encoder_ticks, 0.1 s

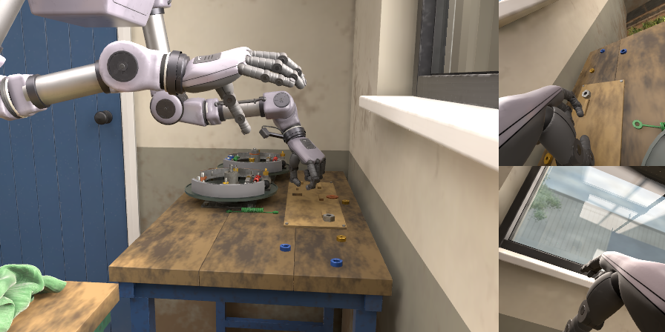R joints -37 8 140 6 -20 19, 381 -253 309, 70 26 -67, 71 -17 68, 96, tips 15 -12 123, 26 105 124, 5 106 125, -16 106 122, -40 102 103. L joints 1 7 95 35 -72 -50, 450 236 54, 0 0 -100, -67 74 0, 19, tips 16 -23 108, 23 -70 110, 5 -44 74, -11 -40 66, -27 -38 60. Torso joints 618. Base. Camera 420 -976 346, -10 98 -19, 100 10 0
1625,2141,3645,2114,1823,2261,96,15,-12,123,26,105,124,5,106,125,-16,106,122,-40,102,103,2059,2127,3134,2443,1234,1474,19,16,-23,108,23,-70,110,5,-44,74,-11,-40,66,-27,-38,60,618,0,0,2048

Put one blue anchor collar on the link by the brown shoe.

1625,2147,3643,2107,1825,2273,96,15,-12,123,26,105,124,5,106,125,-16,106,122,-40,102,103,2059,2124,3134,2441,1235,1474,19,16,-23,108,23,-70,110,5,-44,74,-12,-40,66,-27,-38,60,618,-4,-27,2047
